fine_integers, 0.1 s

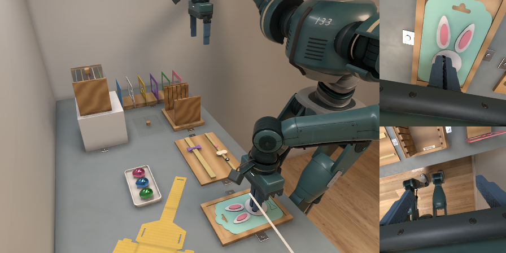R 389 -245 304, 0 0 -100, 0 -100 0, 110. L 477 326 37, 1 0 -100, 1 -100 0, 3. Base. Camera 803 723 575, -30 -79 -53, -93 36 -1
38864,-24488,30448,31414,-4,-12,11000,47668,32577,3694,-31398,-95,-164,334,0,0,0

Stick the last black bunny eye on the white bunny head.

38857,-24493,30447,31415,-3,-9,11000,47574,32185,4105,-31387,-713,-165,667,-4,1,0
